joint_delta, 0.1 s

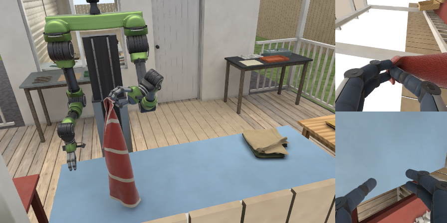R joints 7 -21 113 -1 -103 -7, 376 -250 946, 50 0 -87, 87 0 50, 50, tips 0 -34 146, 12 33 147, -12 32 147. L joints 3 20 122 54 -101 -35, 585 32 1432, 44 -89 16, 6 -15 -99, 0, tips 0 6 142, 12 -7 144, -12 -6 144. Torso joints 820. Base. Camera 1599 47 1857, -87 20 -45, 24 97 -4

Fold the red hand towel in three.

R500500500500500500501t500500500i500500500m500500500 L508521471555496471501t500483490i500514493m500514493 B500500500
